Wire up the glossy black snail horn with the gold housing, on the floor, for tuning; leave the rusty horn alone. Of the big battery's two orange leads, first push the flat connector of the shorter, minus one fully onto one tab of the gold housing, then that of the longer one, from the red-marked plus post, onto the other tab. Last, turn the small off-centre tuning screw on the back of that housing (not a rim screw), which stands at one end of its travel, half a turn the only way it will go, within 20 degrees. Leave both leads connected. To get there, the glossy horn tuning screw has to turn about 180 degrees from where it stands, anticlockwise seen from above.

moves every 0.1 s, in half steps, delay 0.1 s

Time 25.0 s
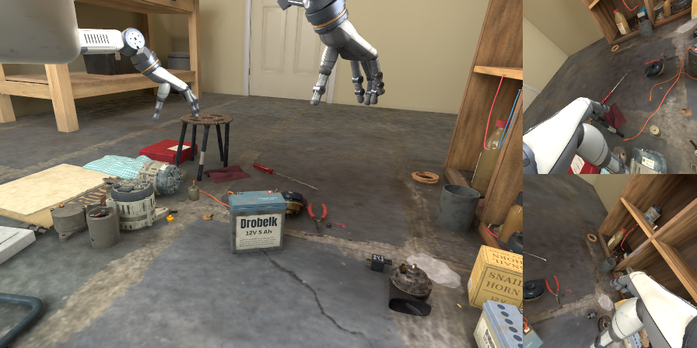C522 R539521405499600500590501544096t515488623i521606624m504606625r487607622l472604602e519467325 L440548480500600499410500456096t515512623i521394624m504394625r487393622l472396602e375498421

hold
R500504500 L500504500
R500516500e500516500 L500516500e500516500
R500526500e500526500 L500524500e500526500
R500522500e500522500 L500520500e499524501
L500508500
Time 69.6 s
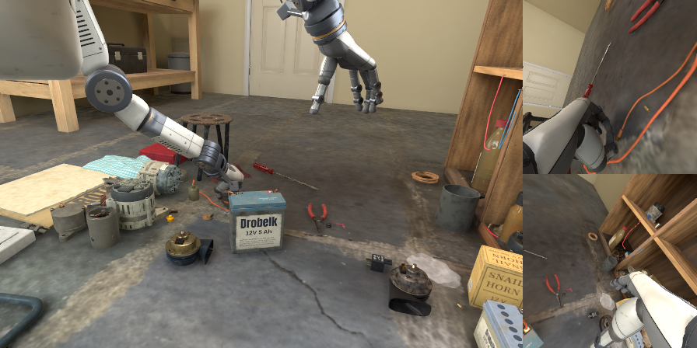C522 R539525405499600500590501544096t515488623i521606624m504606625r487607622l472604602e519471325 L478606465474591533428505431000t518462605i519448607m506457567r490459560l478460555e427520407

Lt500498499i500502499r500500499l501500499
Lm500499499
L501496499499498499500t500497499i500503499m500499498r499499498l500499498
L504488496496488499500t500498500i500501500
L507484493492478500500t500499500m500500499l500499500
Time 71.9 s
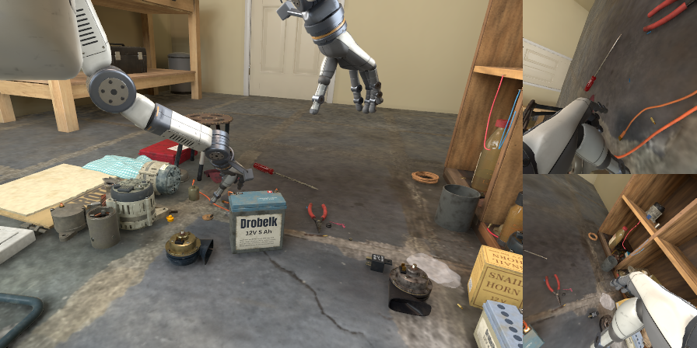C522 R539525405499600500590501544096t515488623i521606624m504606625r487607622l472604602e519471325 L480602463469593522442500419071t515511623i515396624m507456574r490459565l478461559e430520405

Lt500488500i500514500l501500500
Lt500491500i500511500
Lt500488500i500512500
Lt500487500i500512500
Lt500490500i500512500
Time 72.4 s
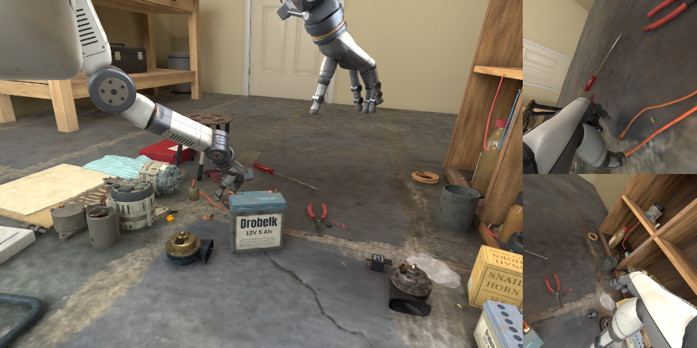C522 R539525405499600500590501544096t515488623i521606624m504606625r487607622l472604602e519471325 L480602463469593522442500419038t515491625i515419625m507456574r490459566l479461560e430520405

Lt500491500i500511500
Lt500491500i500505500
Lt500496499i500503499
Lt501485496i502518495m500500498r500500498l500500499
Lt500497500i500502500m499500500r500501500l500499500
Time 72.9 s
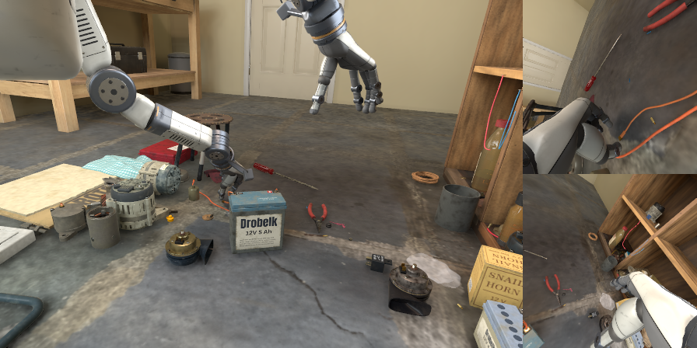C522 R539525405499600500590501544096t515488623i521606624m504606625r487607622l472604602e519471325 L480602463469593522442500419016t515476625i515432625m507456574r490459566l479461560e430520405

Lt502482495i503516495m500500498r500500499l500499499
Lt500504501i499492502m500500501r500500501l500500501
Lt499504502
Lt499508503
Lt499503501
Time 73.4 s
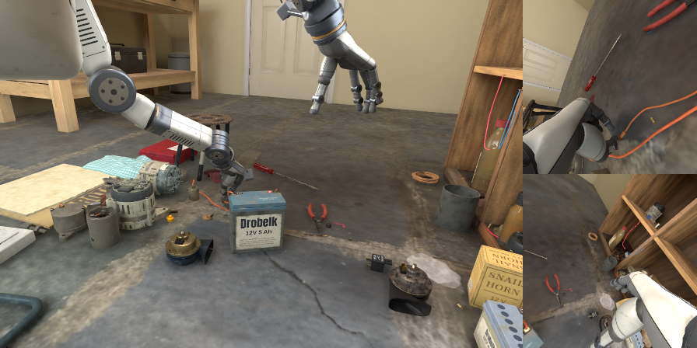C522 R539525405499600500590501544096t515488623i521606624m504606625r487607622l472604602e519471325 L480602463469593522442500419006t516469623i516439624m506456574r490460566l479461560e430520405

hold
hold
L500504500
L500510500
L500514500
L500514500
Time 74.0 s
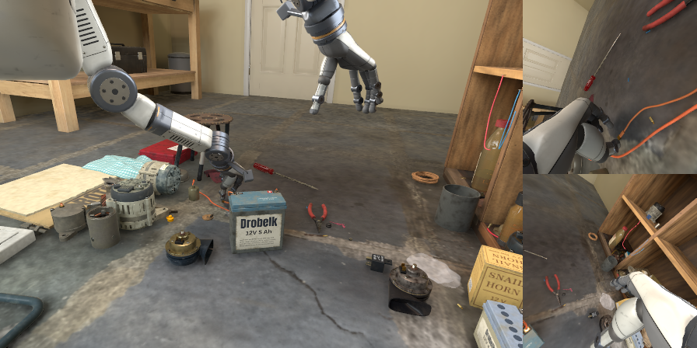C522 R539525405499600500590501544096t515488623i521606624m504606625r487607622l472604602e519471325 L480603463469593522442500419011t515471624i515435625m506456574r490460566l479461560e430520405

L500510500
hold
hold
hold
L500506500
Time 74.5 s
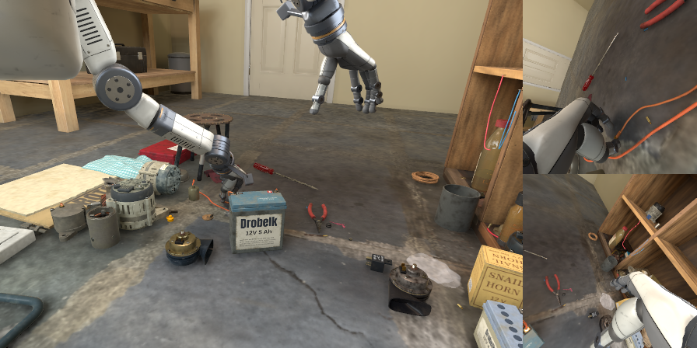C522 R539525405499600500590501544096t515488623i521606624m504606625r487607622l472604602e519471325 L480605463469593522442500419011t515471624i515435625m506456574r490460566l479461560e432519406

L500510500
L501510501
L501510501
L501506501
hold
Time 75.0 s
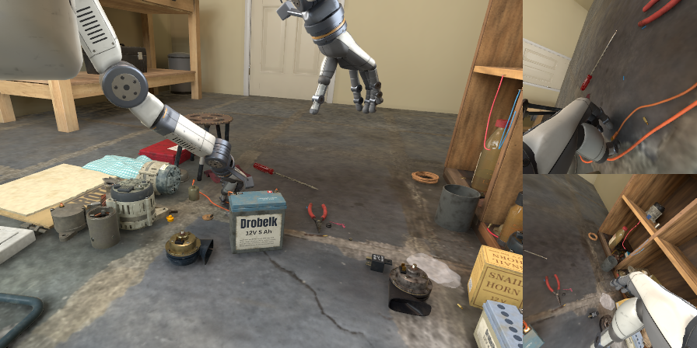C522 R539525405499600500590501544096t515488623i521606624m504606625r487607622l472604602e519471325 L480607463469593522442500419011t514472624i515435625m506456574r490460566l479461560e434518408

hold
Lt501495500i500503500
hold
Li500504500
L497504500t501493499i500504500
Li500504500
Li500504500
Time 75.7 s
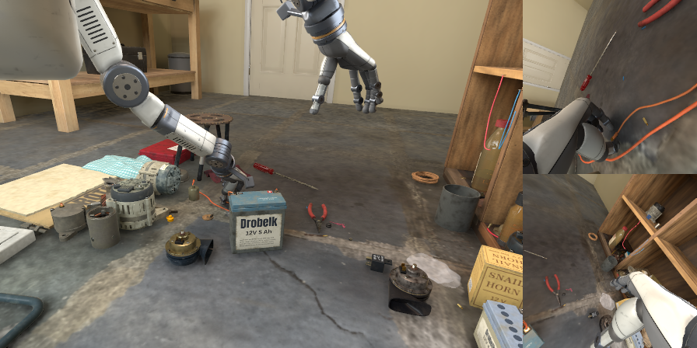C522 R539525405499600500590501544096t515488623i521606624m504606625r487607622l472604602e519471325 L480607463469593522442500419009t514472625i515439625m506456574r490460566l479461560e435518408

Lt501495500i501505500
Li501505500
Lt501497501i501506500
Lt500496500i501507499
Lt500495500i501507499
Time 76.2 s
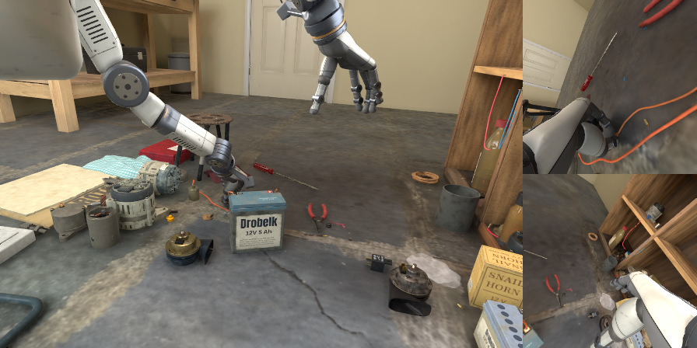C522 R539525405499600500590501544096t515488623i521606624m504606625r487607622l472604602e519471325 L481607463470593522441501419000t515464624i516442626m506456574r490460566l479461560e435518408

Lt500496499i501507498
Lt501494498i502510497m500500498r500500498l500500498
Lm500500497r500500497
Lt501493498i502510497m500500497l501500497
Lm500500497r500499498l501499498
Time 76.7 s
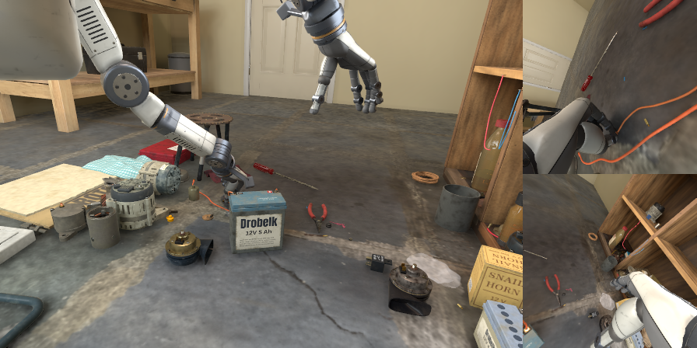C522 R539525405499600500590501544096t515488623i521606624m504606625r487607622l472604602e519471325 L481607463470593522441501419000t515458624i517447626m506456573r490460564l478461559e435518408

Lr500499498
L496502496l500499499
L496496496
L497490497
L499486499i501509497
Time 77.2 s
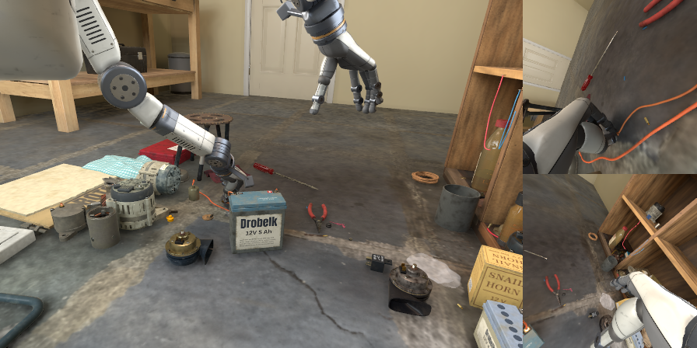C522 R539525405499600500590501544096t515488623i521606624m504606625r487607622l472604602e519471325 L480606463469593522442500419000t515458624i517448626m506456570r490459562l479460556e434518408

L500484500t501492497i501510496m500500499r500500499l500500499
L500484500t501491497i501511496m500500498
L501488499t501490496i502512495r500500498l500500498
Lt501488496i502513495m500500498
Lt502487495i503514494m500500498r500499498
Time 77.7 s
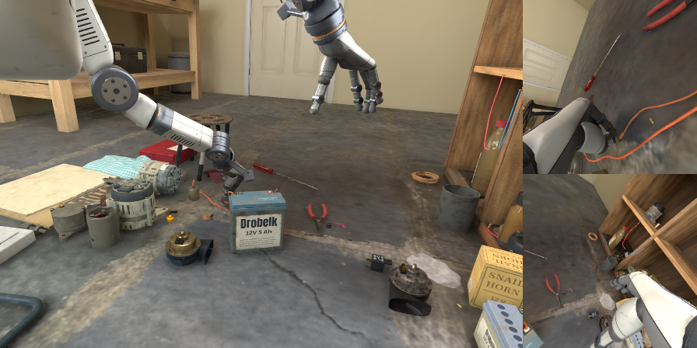C522 R539525405499600500590501544096t515488623i521606624m504606625r487607622l472604602e519471325 L480603463469593522442500419000t515459624i517449625m507456568r490459560l478460555e430520405

Lt502490497i502511496m500500497r500499498l500499498
Lt501498499i501504499m500500497r500499498
L499500501496498493500t500499499i499502499m500500499r500500499l500500499
L493500504489496483500t500504500i500497500m500500503r500500502l501501502
L491500506485494476500t500508500i499490500m500501507r499500504l500501503e462506509
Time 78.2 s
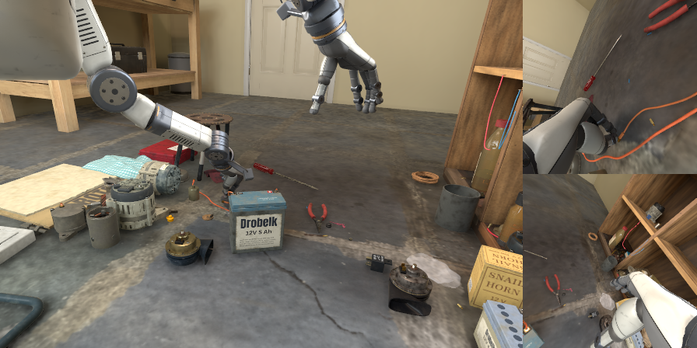C522 R539525405499600500590501544096t515488623i521606624m504606625r487607622l472604602e519471325 L480603463473594519442500418000t515460624i518449625m507456565r490458558l478459553e430520405

L491502506483494474500t500508500i498484502m500501508r500501504l500501504e457502519
L490502504482494473500i498490500m500500506l500500503e456500523
L491502503482494473500r500500502l500500503e457498522
L491502503482494473500t500501500r500500502
L491502503482494473500
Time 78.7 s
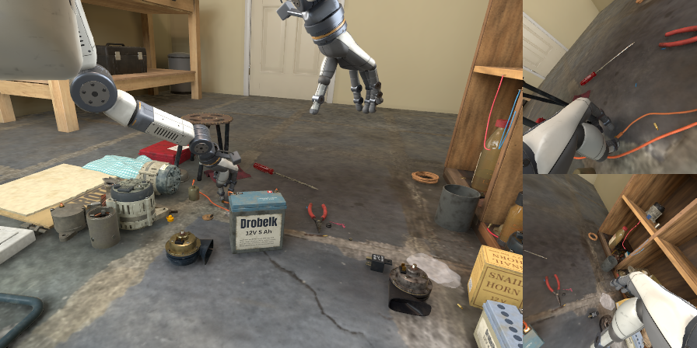C522 R539525405499600500590501544096t515488623i521606624m504606625r487607622l472604602e519471325 L478603463497600502448500415007t515469624i516437626m507456574r490459563l478460558e419521410

L493502504486496480500r500500502
L497502503494498491500r500500502
Lt500499500l501501501
L499500499r500501501
hold
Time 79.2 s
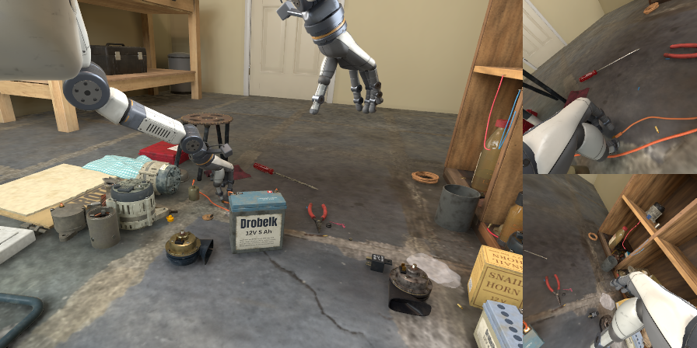C522 R539525405499600500590501544096t515488623i521606624m504606625r487607622l472604602e519471325 L478604464509599495450500413007t515469624i516437626m507456574r490459566l478461559e414520413

hold
Lt500501500i499498500
Lt500510502i499487502
Lt500526502i499471501
Lt500537500i500463498
Lt501534497i501469495
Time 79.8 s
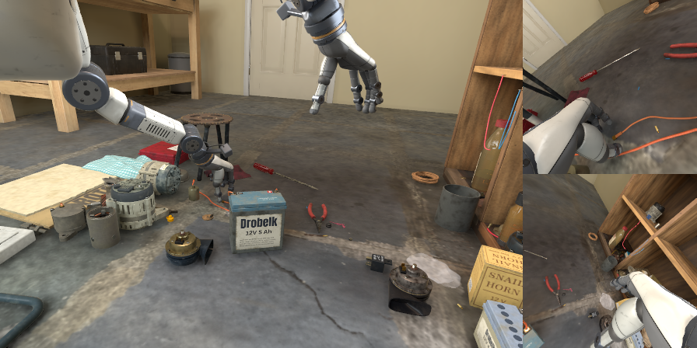C522 R539525405499600500590501544096t515488623i521606624m504606625r487607622l472604602e519471325 L478604464509600495450500413032t515484626i514417628m507456574r490460566l479461560e414520412

Li501483496
hold
Lt500503499i500497499
hold
Lt500486501i500509502
Lt500484499i500512502
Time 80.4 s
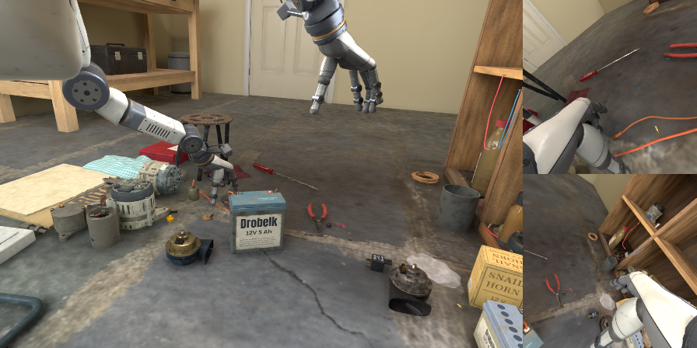C522 R539525405499600500590501544096t515488623i521606624m504606625r487607622l472604602e519471325 L478604464509600495450500413072t516512623i515394624m507456574r490460566l479461560e414520412

Lt500485497i500512501
Lt499489491i499512494
Lt500488484i499511489
Lt501490486i501512483
Lt501489491i502510487
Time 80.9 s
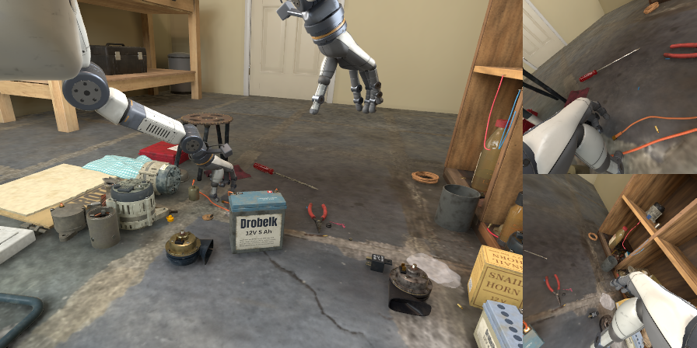C522 R539525405499600500590501544096t515488623i521606624m504606625r487607622l472604602e519471325 L478604464509600495450500413038t516489616i515415620m507456574r490460566l479461560e414520412

Lt501490497i502510493
Lt501487499i501510498
Li501512500
Li500505500
Li500505500
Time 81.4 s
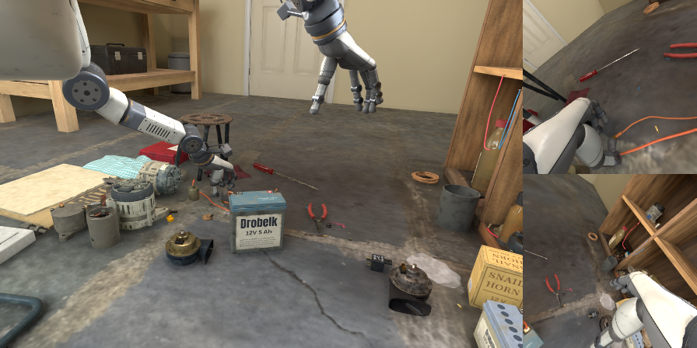C522 R539525405499600500590501544096t515488623i521606624m504606625r487607622l472604602e519471325 L478604464509600495450500413013t517472607i517432608m507456574r490460566l479461560e414520412

Lt500503499i501505498r500500499
Lt499506500i500502500r499500500
Lt500500499i501503499r499500500
Lt501488496i502510495m500500498r500500498l500500498
Lt500496500i500500501m500500501r501500500l501500500
